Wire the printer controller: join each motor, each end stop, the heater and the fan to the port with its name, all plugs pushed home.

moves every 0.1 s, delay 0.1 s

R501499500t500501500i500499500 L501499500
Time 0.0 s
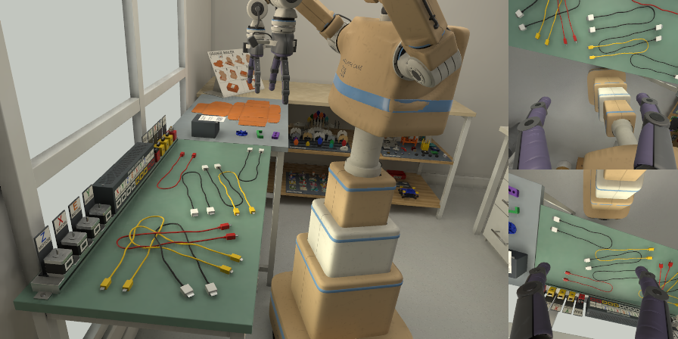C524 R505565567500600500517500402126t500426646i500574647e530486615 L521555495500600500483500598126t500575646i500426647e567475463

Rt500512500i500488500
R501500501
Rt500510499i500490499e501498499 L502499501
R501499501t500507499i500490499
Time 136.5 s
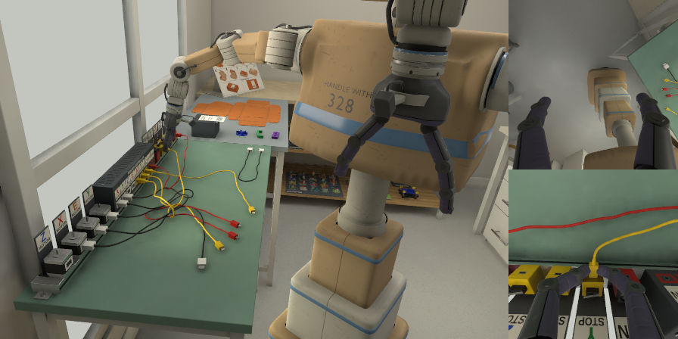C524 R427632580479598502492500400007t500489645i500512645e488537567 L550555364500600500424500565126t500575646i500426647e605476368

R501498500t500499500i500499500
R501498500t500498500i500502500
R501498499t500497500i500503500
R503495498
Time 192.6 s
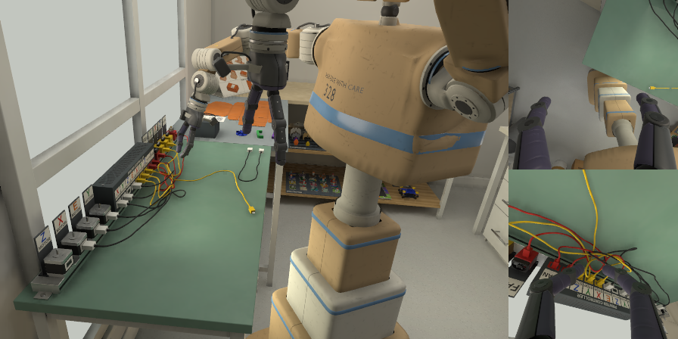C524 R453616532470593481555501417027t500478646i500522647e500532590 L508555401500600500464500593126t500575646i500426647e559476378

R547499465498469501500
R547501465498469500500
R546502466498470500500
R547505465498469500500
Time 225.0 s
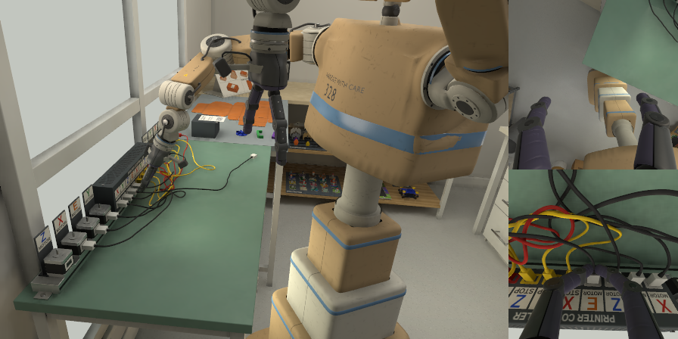C524 R425633504458590504492500400001t500492646i500510647e478538539 L508555401500600500464500593126t500575646i500426647e558475378

R489498500
R490498500
R496497500
R501497500i500483492
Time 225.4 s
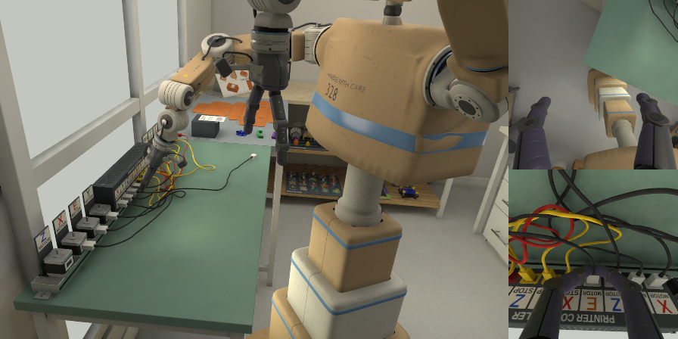C524 R425633504458591504492501400000t500492646i500509647e478538539 L508555401500600500464500593126t500575646i500426647e558476378

R502498500t500508496i500488494
Rt500498499i500499498
R500497500t500491500i500507500
Rt500491500i500508500
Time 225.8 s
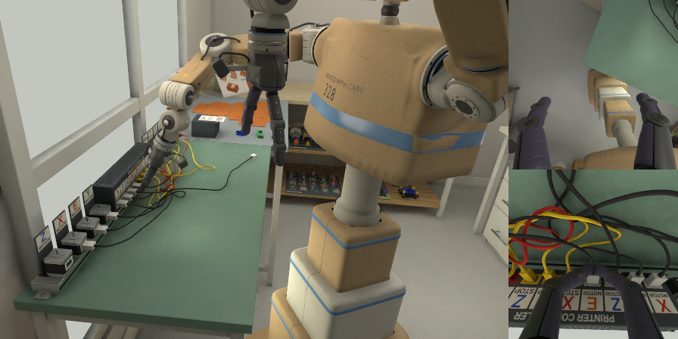C524 R425633504457590504491500400003t500490646i500509646e478538540 L507555401500600500464500593126t500575646i500426647e558475378

Rt500492500i500509501
Rt500497500i500507501
Ri500502500
Rt500501500
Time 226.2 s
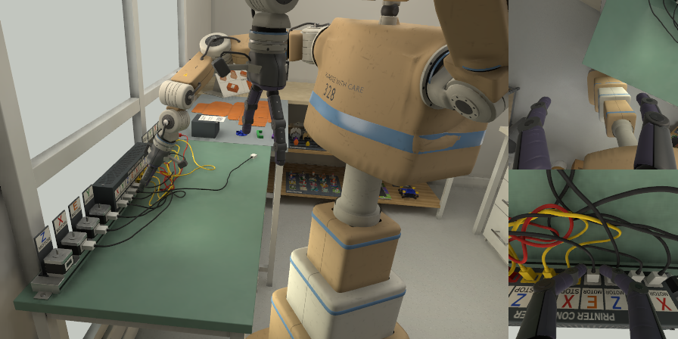C524 R425633504456590504491500400020t500482646i500518646e478538540 L508555401500600500464500593126t500575646i500426647e559475378

Ri500499500
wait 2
R503495500
R505490500500501499500
R510482504500507497500
R516476509499513494500t500494500i500506500
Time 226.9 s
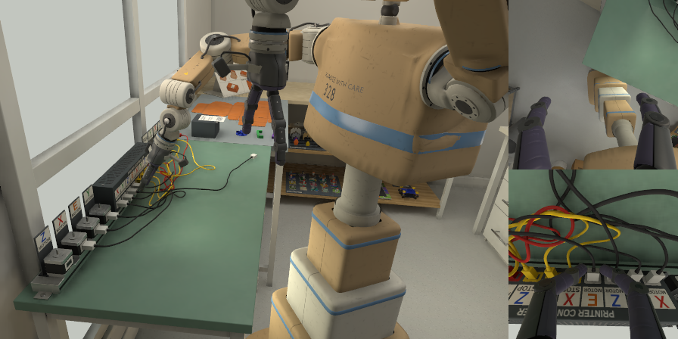C524 R426630504458590504489500401019t500482646i500517647e478535542 L508555401500600500464500593126t500575646i500426647e559475378

R524474518497521490500t500493500i500507500
R531475527496528487500t500494500
R535480534494531486500e504485523
R538485538492533487500e507481530 Le497501501
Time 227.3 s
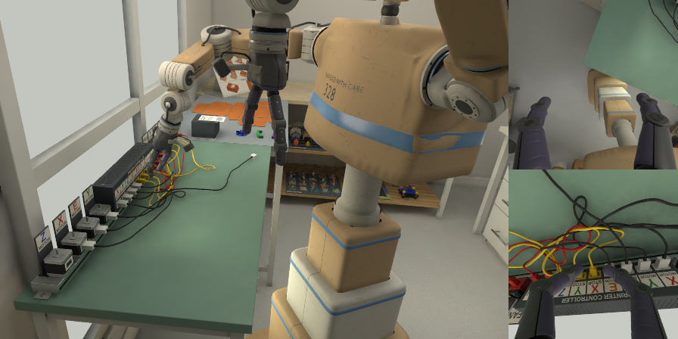C524 R437620513474596511457499409032t500476646i500524647e478529550 L508555401500600500464500593126t500575646i500426647e559475378

R540490540492534488500e511485537
R541492543491535489500e517489545 Le499502502
R540494543491534492500e524494551
R542495544491535494500e532500555
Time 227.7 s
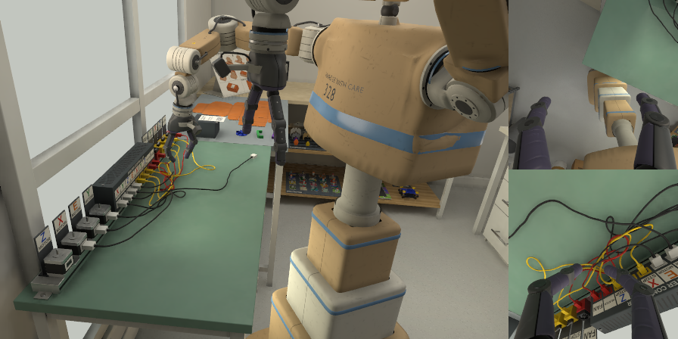C524 R453617531494600506419499441033t500475646i500524647e485524570 L508555401500600500464500593126t500575646i500426647e559476378

R542497543492534496500e538505554
R542498543493535497500
R541500542495534498500
R541501541497534499500
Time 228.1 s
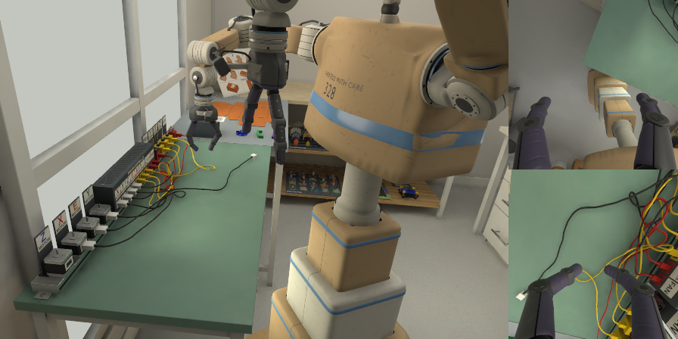C524 R469616550500600496401499488033t500475646i500524647e504527593 L508555402500600500464500593126t500575646i500426647e558475378

R542502542499534500500
R541503542500533499500e555512526
R541505542503528498500
R540507540505520497500
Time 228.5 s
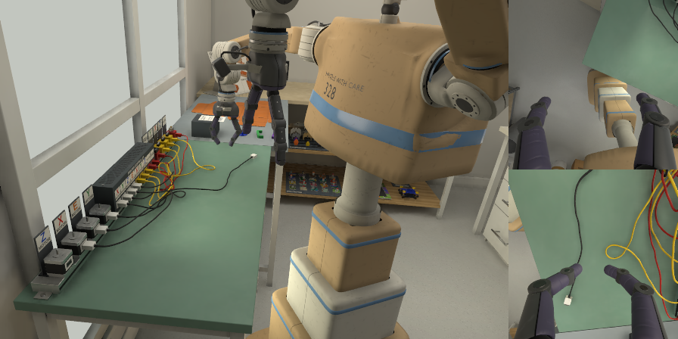C524 R486618569498600495407500537033t500475646i500524647e527531606 L508555402500600500464500593126t500575646i500426647e559476378

R539509540507512496500e531491507 Le498500501
R538512540509506495500e522485504
R534516536510502494500e511489501
R530519531509500495500
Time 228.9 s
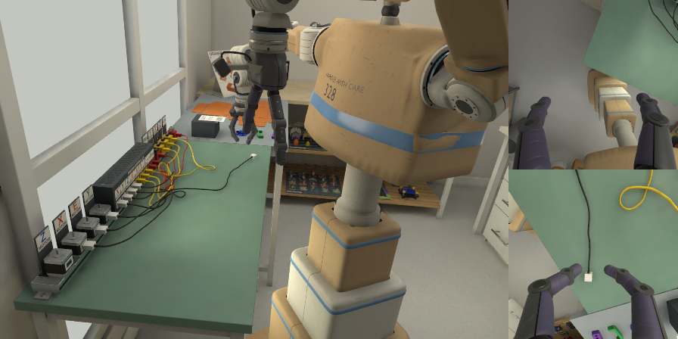C524 R501623588504600506414500551033t500475646i500524647e538527609 L508555401500600500464500593126t500575646i500426647e558476378

R521517522507500496500
R513513513505500497500
R506506505
hold
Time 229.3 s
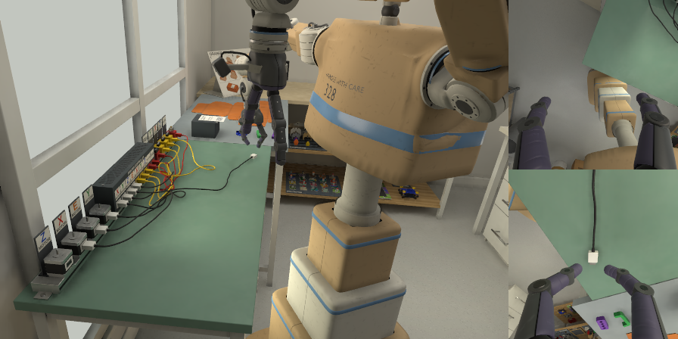C524 R509630597509598515414500551033t500475646i500524647e537527609 L508555402500600500464500593126t500575646i500426647e558476378

R501499499
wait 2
R501498499
hold
R501502499
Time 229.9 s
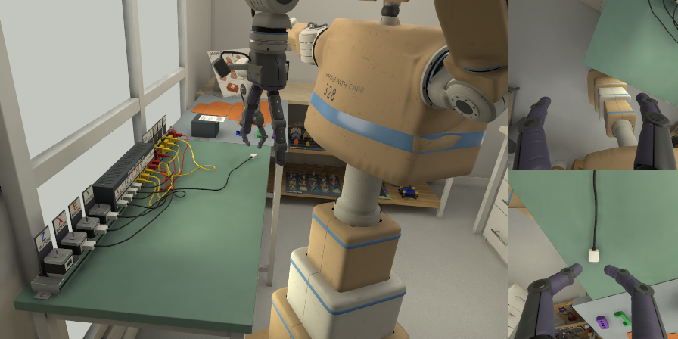C524 R509630597509598515414500551033t500475646i500524647e537527609 L508555402500600500464500593126t500575646i500426647e558476378

R501510498
R500517498
R500522498
R501520499
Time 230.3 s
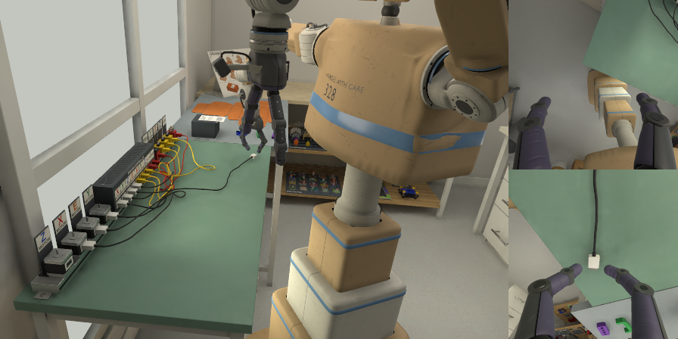C524 R509638596509598515414500551033t500475646i500524647e532529607 L508555402500600500464500593126t500575646i500426647e558476378

R501513500
R501506499t500505500i500495500
R502501499
Rt500505500
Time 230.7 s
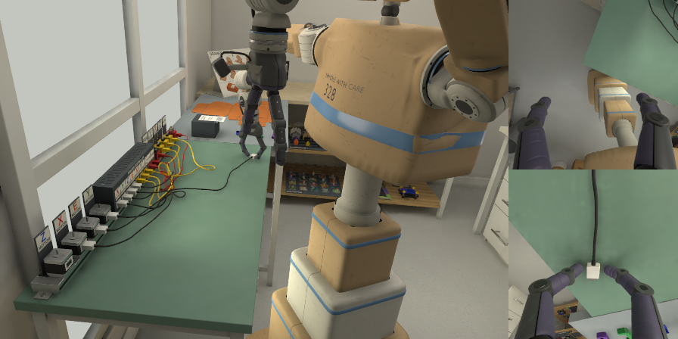C524 R509641596509598515414500551028t500478646i500522647e530530607 L508555401500600500464500593126t500575646i500426647e558476378

Rt500505500i500495500
R501501500500501500500t500505500i500495500
Rt500505500i500495500
Rt500505500i500495500
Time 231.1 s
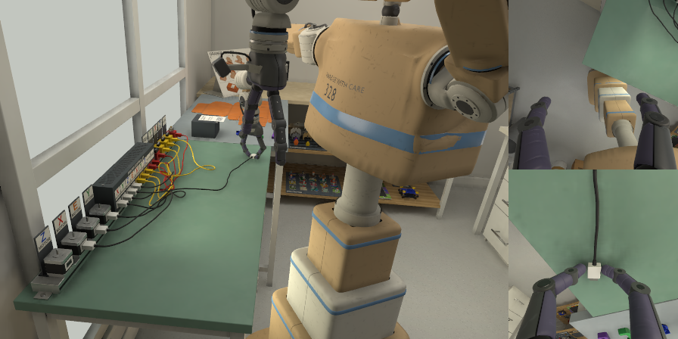C524 R509641596509598515415500552021t500481646i500518647e530530607 L508555401500600500464500593126t500575646i500426647e558476378

Rt500506500i500495500
Ri500495500
Rt500509496i500489495
Rt500524488i500468482
Rt500535477i500453465
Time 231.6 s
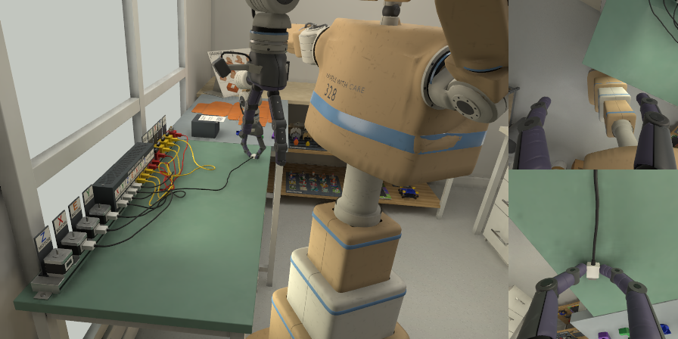C524 R509641596510598514415501552015t500483646i500515646e529530607 L508555401500600500464500593126t500575646i500426647e558476378

R500498500t500538475i500451461
R500494500
R500486495499496501500t500534479i500453464
R497477488498491502500t500529484i500458472
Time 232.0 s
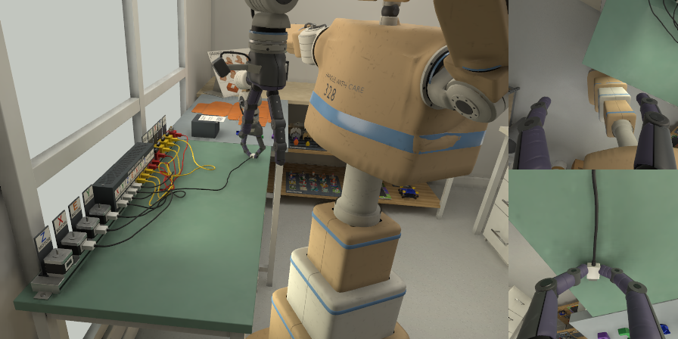C524 R509640596509599515414500552013t500486645i500515646e531529607 L507555402500600500464500593126t500575646i500426647e558476378

R493473478496484503500t500524488i500465479
R488474466494476503500t500521490i500469483
R483478457493471502500t500525488i500464479
R480483452494470501500t500528484i500460473
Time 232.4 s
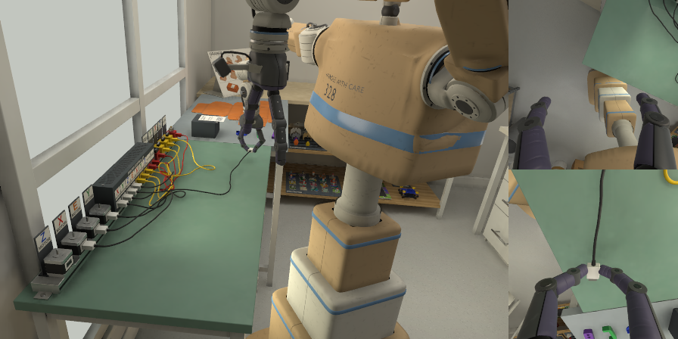C524 R505630584502600509403500525013t500485645i500515646e533528608 L508555401500600500464500593126t500575646i500426647e558476378

R480488450497470500500t500532481i500456469
R480490448499469500500t500527485i500462476
R479492447501469500500t500521490i500469483
R480493447503470501500t500517492i500474487e437508463
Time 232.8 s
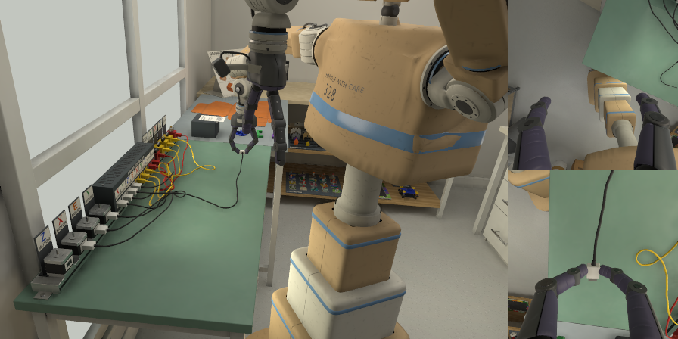C524 R496626563499600505402500480013t500485645i500515646e513532600 L507555401500600500464500593126t500575646i500426647e558476378

R480494446505470502500e434502453
R481495450506472503500e439494444
R486497458506476503500e450488445
R491497472504484503500e470489458
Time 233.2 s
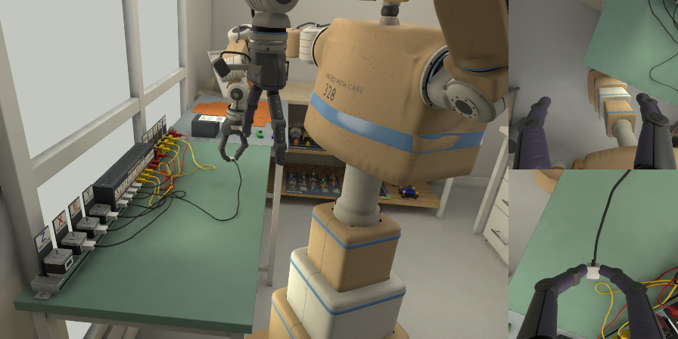C524 R488624541492599511419500441014t500484645i500515646e489531576 L507555401500600500464500593126t500575646i500426647e559476378

R495497484502491502500e484491476
Re495496489
R501499499500499500500
hold
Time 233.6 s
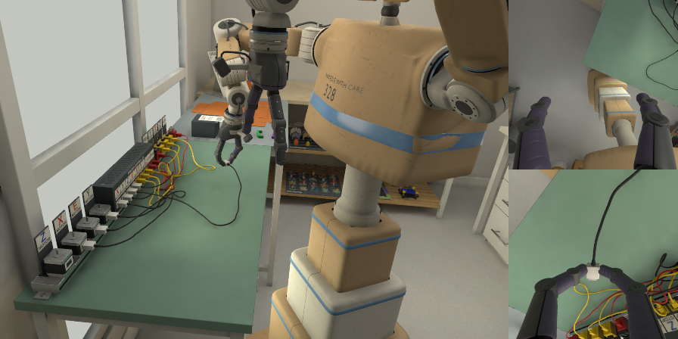C524 R486624535488598513427500432014t500484645i500515646e485528570 L508555402500600500464500593126t500575646i500426647e559476378

hold
hold
hold
R501498499
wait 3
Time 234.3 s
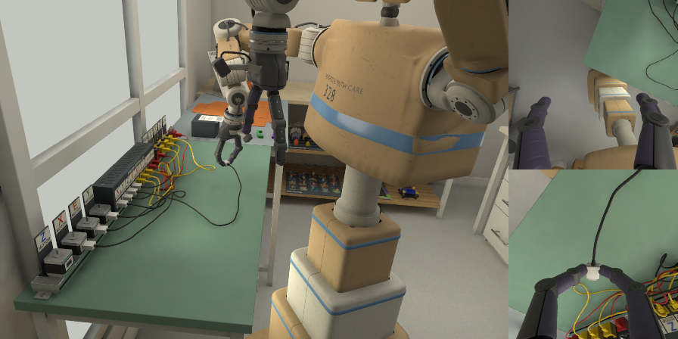C524 R486624535489599513427500432014t500484645i500515646e485528570 L508555402500600500464500593126t500575646i500426647e559476378

B500500503
R502499499 B501500511
B503501522
B505502535
B507503547
